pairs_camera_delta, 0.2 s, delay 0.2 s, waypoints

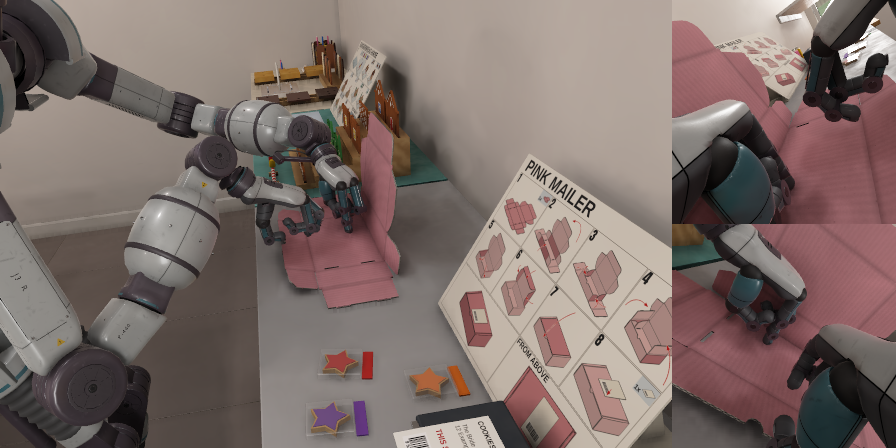R -88 35 1148, 19 87 46, 97 -24 5, 21, tips 25 31 130, 25 90 135, 8 55 93. L 28 2 1224, 23 96 14, -50 -1 86, 0, tips 29 -55 100, 25 -62 154, 9 -54 93. Base. Camera 571, -9 -89 -45

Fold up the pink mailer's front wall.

R: position x=-10 y=+32 z=-4 rotation rx=+0.5 ry=-1.0 rz=-6.8 grip=+5 thumb thumb_x=-1 thumb_y=-4 thumb_z=+3 index index_x=+0 index_y=+1 index_z=+0 | L: position x=-1 y=+21 z=+8 rotation rx=+1.5 ry=-0.3 rz=+1.0 thumb thumb_x=+0 thumb_y=+0 thumb_z=+0 index index_x=+1 index_y=+8 index_z=-3 | base forward=+0 left=+0 turn_left=+0.0
